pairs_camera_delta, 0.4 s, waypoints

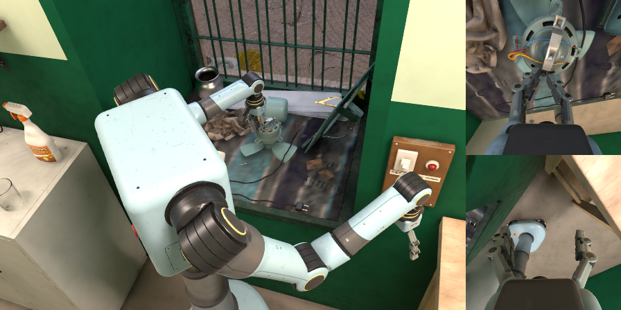R 456 235 1201, 12 67 73, 43 63 -65, 104. L 101 -104 1724, 13 67 73, 79 38 -49, 14. Camera 1342, -12 -67 -73

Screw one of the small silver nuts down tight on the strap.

R: position x=+0 y=+0 z=+0 | L: position x=+6 y=+1 z=-2 rotation rx=-4.6 ry=-25.2 rz=-27.5 grip=+3
